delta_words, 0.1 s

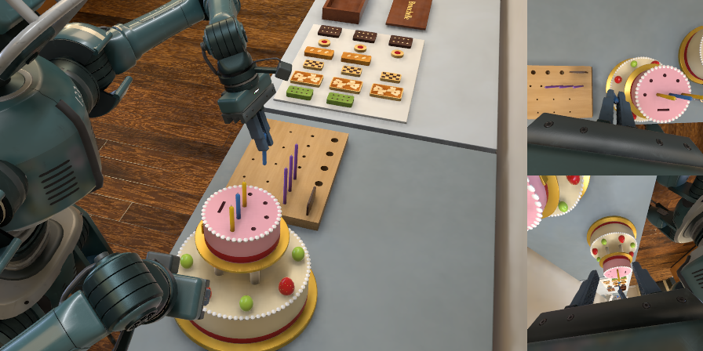R -112 630 486, 12 79 60, -98 0 20, 60. L 2 674 868, 32 93 -17, -49 1 -87, 7. Base. Camera 1822, 0 66 75, 100 0 0

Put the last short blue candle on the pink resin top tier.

R right 0 tipaway 0 L left 17 up 16 near 48 cw 5 close 2 B500500500
